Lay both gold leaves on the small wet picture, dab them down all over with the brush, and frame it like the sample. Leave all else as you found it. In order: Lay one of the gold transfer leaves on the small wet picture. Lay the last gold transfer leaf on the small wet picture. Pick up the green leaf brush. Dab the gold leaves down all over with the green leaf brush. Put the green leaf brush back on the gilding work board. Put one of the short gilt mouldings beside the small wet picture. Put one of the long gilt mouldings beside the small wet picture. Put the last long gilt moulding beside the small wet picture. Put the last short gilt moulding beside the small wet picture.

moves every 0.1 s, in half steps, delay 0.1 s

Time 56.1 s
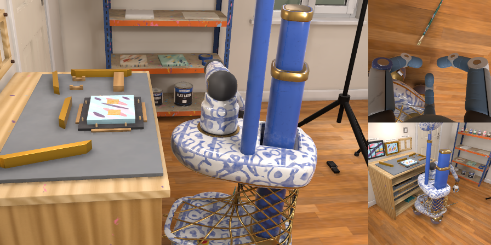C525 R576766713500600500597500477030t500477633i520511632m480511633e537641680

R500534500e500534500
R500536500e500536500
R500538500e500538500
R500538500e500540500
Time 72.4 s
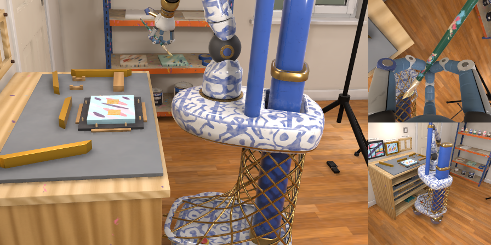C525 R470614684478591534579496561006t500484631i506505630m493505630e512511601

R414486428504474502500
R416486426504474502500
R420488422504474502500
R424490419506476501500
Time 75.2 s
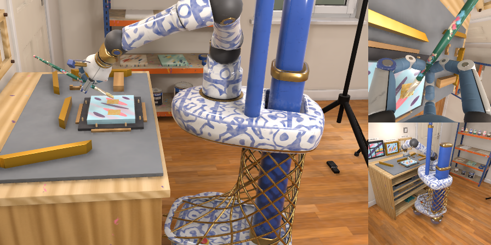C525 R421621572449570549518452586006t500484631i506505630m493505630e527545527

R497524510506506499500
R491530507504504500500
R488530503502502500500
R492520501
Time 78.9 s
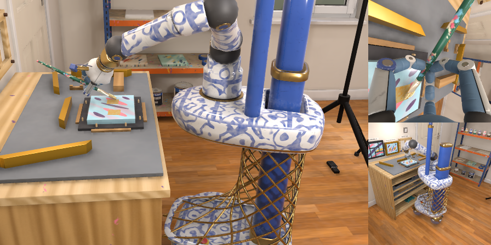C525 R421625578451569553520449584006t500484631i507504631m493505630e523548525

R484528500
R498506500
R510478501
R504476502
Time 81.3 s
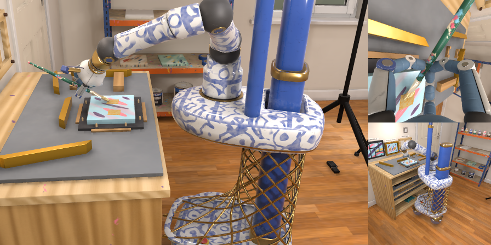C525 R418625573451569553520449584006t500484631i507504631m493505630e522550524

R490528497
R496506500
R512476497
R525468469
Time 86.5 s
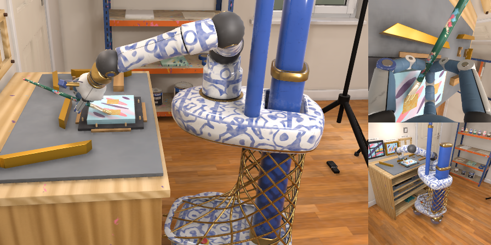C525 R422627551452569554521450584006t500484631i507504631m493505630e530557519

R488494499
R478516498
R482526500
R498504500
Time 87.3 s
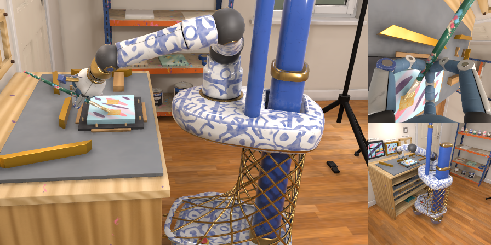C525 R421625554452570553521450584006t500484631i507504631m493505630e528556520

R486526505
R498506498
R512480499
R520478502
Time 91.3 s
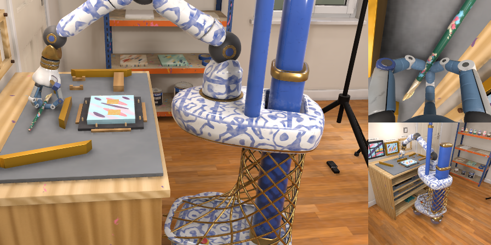C525 R382643568476596489404475492008t500483631i507506631m492506631e468543583

Rt500497500i503500500m497500500
Rt500495500i505502500m495502500
Rt500489502i514506501m488506501
Rt500488503i516507501m486506502
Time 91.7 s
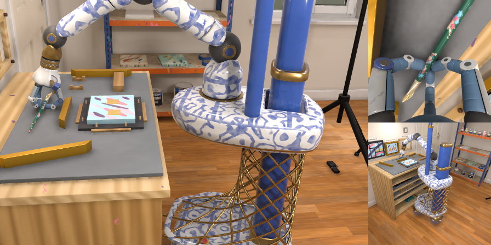C525 R382643568476596489404475492017t500480630i512508631m487508631e469543583

Rt500488503i510505501m491504502
Rt500490503i503502501m497501501
Rt500491504
hold
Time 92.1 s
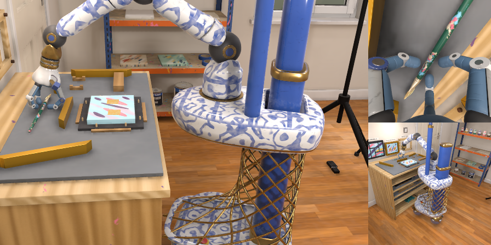C525 R382643568476596489404475492035t500473631i522513632m479512632e469543583

hold
hold
Rt500495503
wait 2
Rt500495503
R502508502
R502506502t500496503
R502494502
R502480502t500496503
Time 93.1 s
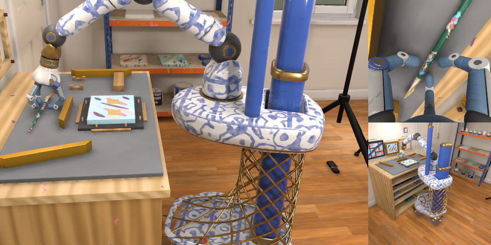C525 R382642568476597489403475492035t500472633i521512633m479512632e469543583

R500454500
R500432500t500504499
R500436500t500507498
R500456500
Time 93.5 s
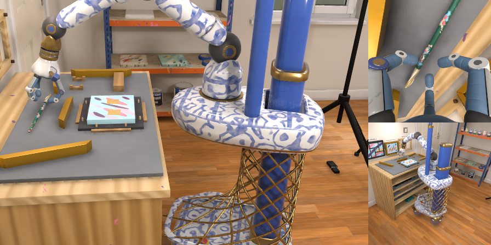C525 R382632569475596489404474492036t500470635i521512633m479512632e472538583

R500474500
R500490500t500502499
hold
hold
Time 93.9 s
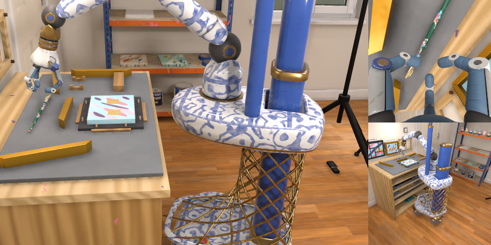C525 R382627569475596489404474492032t500476633i521512633m479512632e473537583

hold
Rt500495504i504502504m496503504
Rt500480513i517510513m483510513
Rt500464515i536520516m464521516
Rt500454510i543524510m457525510
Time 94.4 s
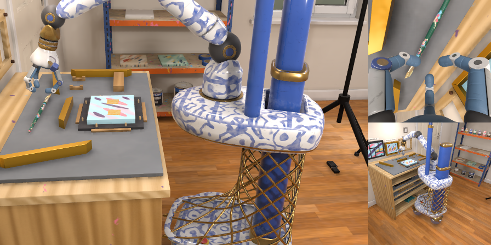C525 R382627569475596489404474492053t500465641i530518641m470517641e473537583

Rt500460502i531518503m469518503
Ri519511497m481511497
Rm492505498
hold
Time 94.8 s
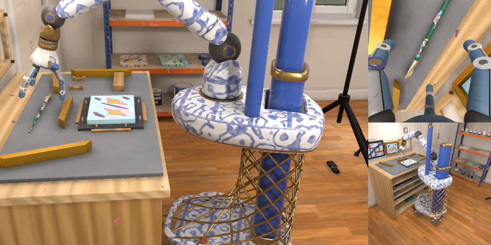C525 R382627569475596489404474492142t500420647i568539648m432539647e473537583

Rt500502500i500500499m501499500
R499498514502500504500t500510500i494496500m507496500
R499494534505498508500t500514500i489494500m510494500
R496488565509494509500i490494500m510494500
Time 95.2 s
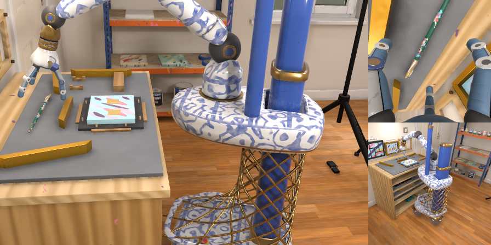C525 R382627571474596491404473492136t500425647i566538647m434538647e474536584

R495486593513492511500t500507500i490495500m509495500
R495488609513490509500t500505500i490494500m510494500
R493490613512488503500t500504500i490494500m510494500
R491498613511488489500t500505500i490494500m510495500
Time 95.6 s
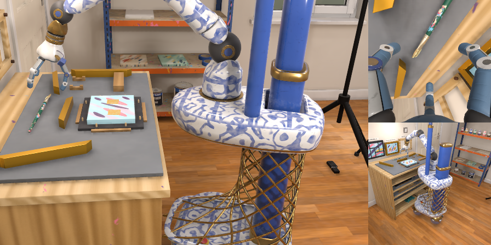C525 R381624591468595496407467483110t500435647i554531647m446531647e476533593

R489504612508488475500t500507500i490494500m510494500
R488510604505490467500t500508500i490494500m510494500
R487514592504490463500t500508500i490494500m510494500
R491520571505492467500t500508500i491495500m509495500
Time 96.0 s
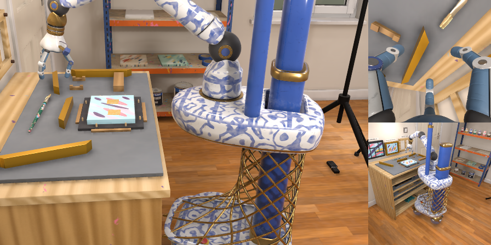C525 R379625614486599499405486473087t500443647i542524647m458524647e464549604

R496528545504496478500t500509500i496498500m504498500
R500526520501498490500t500509500i497498500m504498500
Rt500510500
R500504500t500502499i494497499m506496499
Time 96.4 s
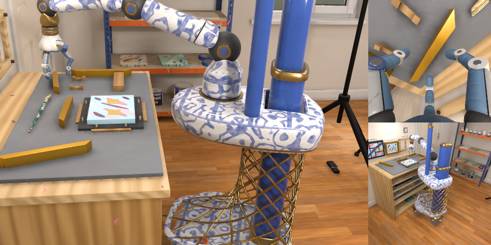C525 R378630623500600500405500469070t500454647i536521647m464521647e458562608

Rt500501500i499500500m501499500
Rt500503499i498499499m502499499
R498504500t500502500i499499500m501499500
R492514501502500502500t500507500i494496500m506496500
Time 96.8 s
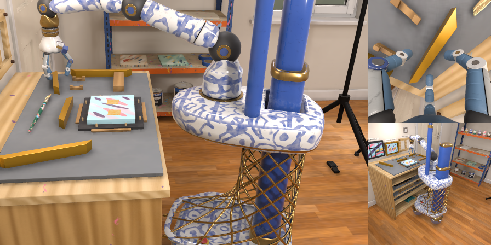C525 R378631623500600500405500470063t500458646i533519646m467519646e458562608

R490522501t500511500i490494500m510494500
R494528501t500512500i490495500m510494500
R498524500500500502500t500512500i490494500m510494500
R500514500t500512500i491495500m509495500
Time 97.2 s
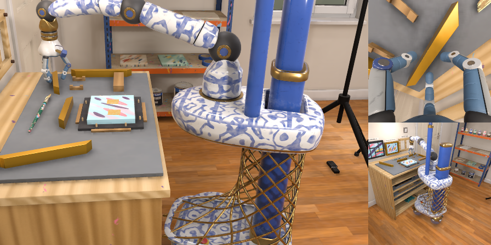C525 R377636623499600501405499470041t500469646i524514646m476513646e457565608

Rt500511500i496498500m504498500
Rt500505500i496498500m504498500
Rt500501499i498499499m503498499
Rt500503498i494495497m507495497
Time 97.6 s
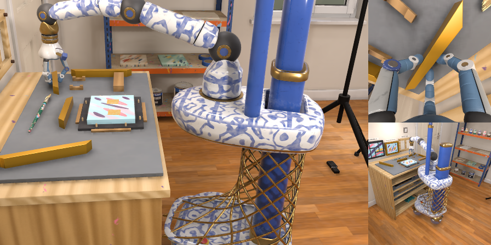C525 R377637623498600501405499470027t500478647i518512647m482511647e457564608

Rt500507496i490493495m510493495
Rt500509496
Rt500510496
Rm505495497
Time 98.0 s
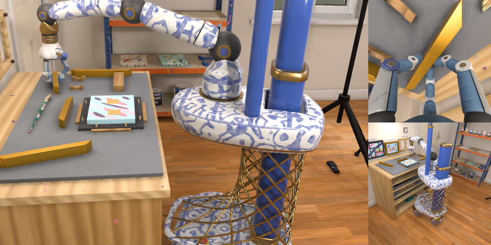C525 R377637623498600501405499470019t500477646i512509644m488509644e457564608

Rt500509497i496495498
hold
R500490500
R500474500
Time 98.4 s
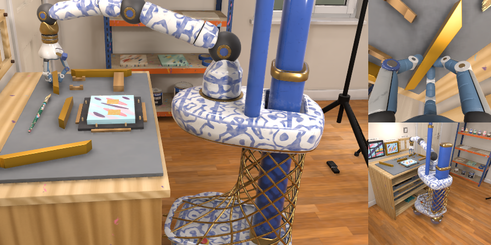C525 R377637623498600501405499470017t500478646i510509644m490509644e457564608

R504456500500498500500
R508440497500494500500
R527440487500482498500
R556458474502462498500
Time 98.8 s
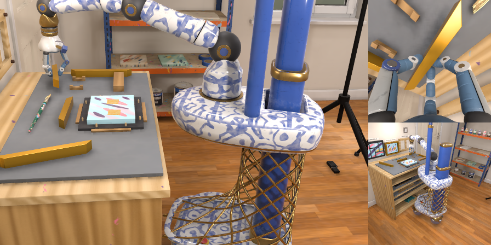C525 R378626623498600501406498466017t500478647i510509644m490509644e460557607

R583472462502448496500
R598480454502440496500
R600486452502436496500e578404474
R602490452504434496500
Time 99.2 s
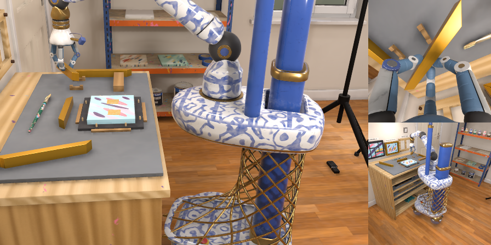C525 R396621614499600501427500432017t500478647i510509644m490509644e476533602

R602494452504434496500
R602498452504434496500
R602502452504434496500
R600508452504436496500
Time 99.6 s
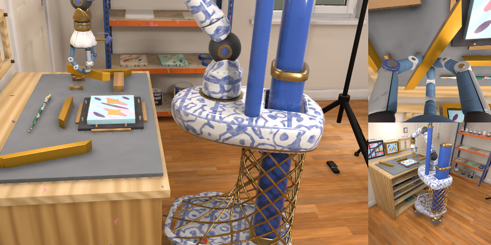C525 R418620604498600504468503405017t500478647i510509644m490509644e493519599

R594514454504440496500
R579524462502450496500
R554532473502464498500
R529534485500480498500
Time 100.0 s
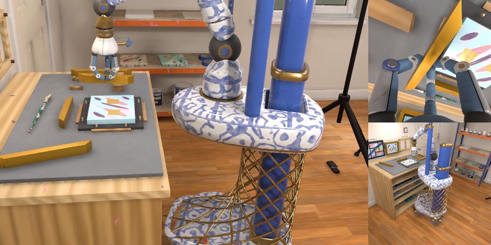C525 R436624595498600505508505400017t500478647i510509644m490509644e504513598

R512528495500492498500
R502516500
hold
hold
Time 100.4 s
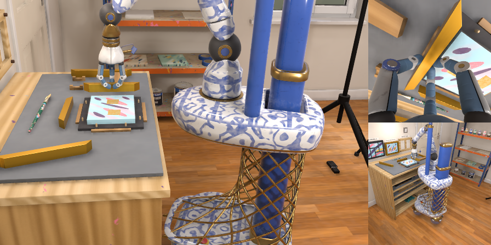C525 R439629594498600505515506401017t500478647i510509644m490509644e502514598

R503502492
R507506485
R505508485502500500500
R503508490
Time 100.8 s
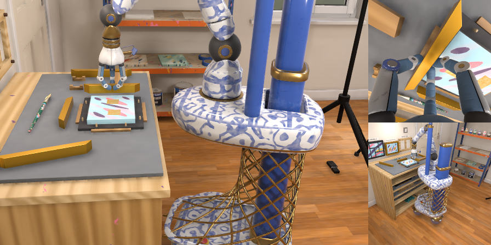C525 R440630592498600506514506401017t500478647i510509644m490509644e502514597

R502510496
R500510500
R500508500
R500508500
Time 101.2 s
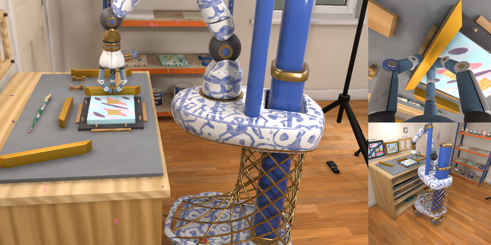C525 R440632591498600506514506401017t500478647i510509644m490509644e501515596

hold
hold
hold
R500498500
Rt500504498i503498500m498498500
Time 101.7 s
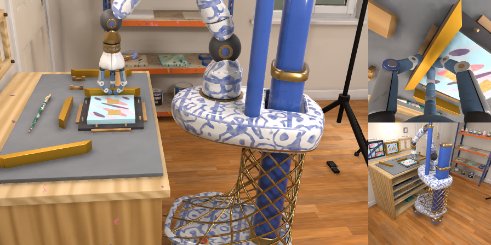C525 R440633591498600506514506401017t500478647i510509644m490509644e500515596

R500494500t500492499i514505502m486505502
R500488500t500484500i523510503m477510503
R500476500t500483500i523511502m476511502
R499466494i515508501m485508501
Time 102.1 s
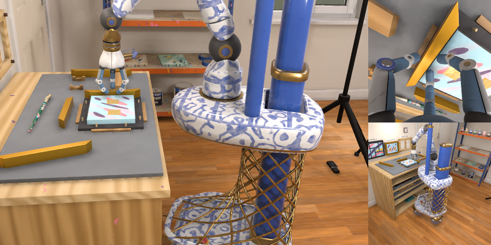C525 R440630591498600506514506401051t500464646i528516647m472516647e502514596

R495462468497498506500t500496500i507504500
R490468439491494515500i502501500m498501500
R483478413488490519500
R480486400486490521500
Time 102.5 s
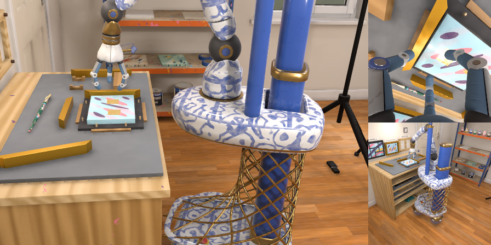C525 R438624579489599501518503402064t500460646i535520647m465520647e507512594

R479490392486490523500
R481490391486490521500
R479492392488490517500
R477496392489490513500
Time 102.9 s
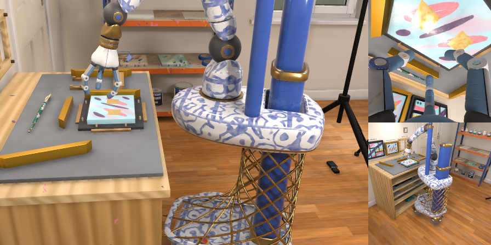C525 R433622556475596491525497403064t500460646i535520647m465520647e507512590

R477498392491490509500
R477500392494490505500
R477502390498490498500
R477506390501490494500
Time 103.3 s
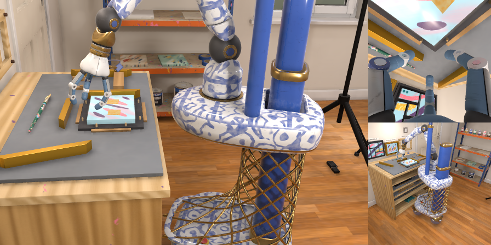C525 R428622532473595486532495405064t500460646i535520647m465520647e499517582

R475508392505490487500
R475510392508492483500
R473510392512492481500e438578420
R475512390512490481500
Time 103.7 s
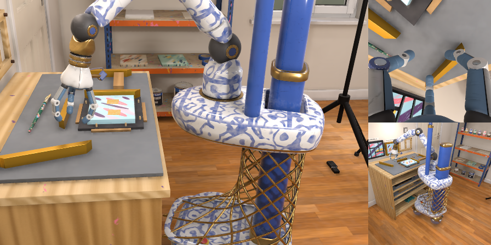C525 R423623509486599491538497407064t500460646i535520647m465520647e486530567

R478512400512492483500
R479512410511492485500
R485518433507494489500
R490526463503498494500
